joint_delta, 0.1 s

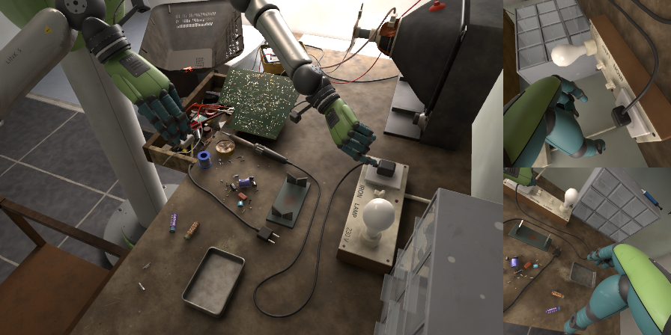R joints 55 40 -50 123 40 -100 58, 506 -146 1041, 0 0 -100, 100 3 0, 96, tips 15 -12 123, 21 106 124, 4 106 125, -13 107 122, -28 104 102. L joints 61 22 -78 50 4 -13 -4, 820 172 877, 81 36 -46, -41 91 0, 44, tips 15 -6 124, 15 -87 126, 6 -44 74, -10 -40 66, -21 -39 59. Camera 957 -447 1451, -43 53 -73, 81 59 -4

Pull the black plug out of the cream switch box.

L499494503487498507500499t500500500i500500500m500500500r500500500l500500500
